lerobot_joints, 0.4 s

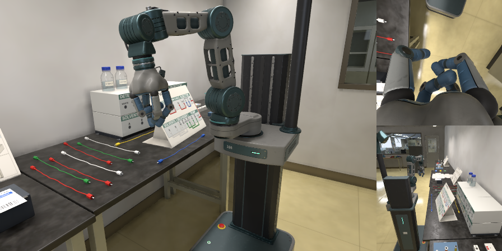R joints 7 18 4 100 -31 81 -55, 521 -93 1058, -7 12 -99, 50 86 7, 11, tips 0 -41 157, 8 0 151, 0 -11 140, 24 0 99. Torso joints 577. Base. Camera 1008 367 1250, -78 -55 -29, -57 82 -2
{"j1.pos": 6.8, "j2.pos": 18.3, "j3.pos": 3.6, "j4.pos": 100.2, "j5.pos": -31.3, "j6.pos": 81.4, "j7.pos": -54.5, "grip.pos": 7, "thumb_x.pos": 0.0, "thumb_y.pos": -41.1, "thumb_z.pos": 157.4, "index_x.pos": 8.0, "index_y.pos": 0.0, "index_z.pos": 150.6, "middle_x.pos": 0.0, "middle_y.pos": -11.2, "middle_z.pos": 139.9, "ring_x.pos": 23.5, "ring_y.pos": 0.0, "ring_z.pos": 98.5, "t1.pos": 577.0, "forward.pos": 0.0, "left.pos": 0.0, "turn_left.pos": 0.0}

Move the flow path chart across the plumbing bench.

{"j1.pos": 14.6, "j2.pos": 40.0, "j3.pos": 13.0, "j4.pos": 110.3, "j5.pos": -33.4, "j6.pos": 68.8, "j7.pos": -39.2, "grip.pos": 11, "thumb_x.pos": 0.0, "thumb_y.pos": -41.5, "thumb_z.pos": 157.6, "index_x.pos": -8.0, "index_y.pos": 0.0, "index_z.pos": 139.2, "middle_x.pos": 0.0, "middle_y.pos": -4.5, "middle_z.pos": 145.9, "ring_x.pos": 23.5, "ring_y.pos": 0.0, "ring_z.pos": 99.0, "t1.pos": 577.0, "forward.pos": -0.1, "left.pos": 0.0, "turn_left.pos": 0.0}
